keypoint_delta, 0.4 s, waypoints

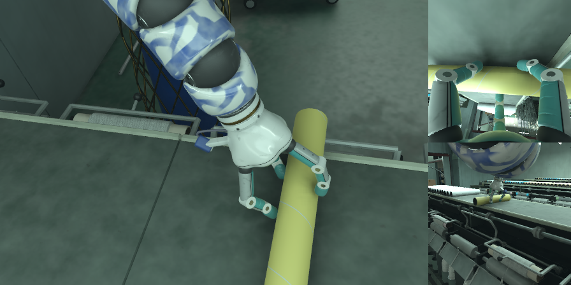R 49 524 327, 39 90 -21, 71 -15 68, 72, tips 0 -42 147, 38 21 147, -40 23 147. Camera 1767, -9 77 63, 99 12 0

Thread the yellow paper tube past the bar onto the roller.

R521501529472509520487509487t500500500i499501500m502499500
